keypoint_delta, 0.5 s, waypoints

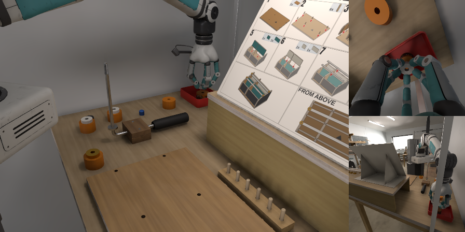R 101 386 1017, 0 100 0, 84 0 54, 27, tips 0 -22 146, 22 -7 145, 12 17 146, -13 18 146, -21 -7 146. Base. Camera 455, 0 45 89, 100 0 0

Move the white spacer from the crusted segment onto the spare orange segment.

R420460470513500508487500492t500507497i492503497m495493496r506492496l510501496 B500500500
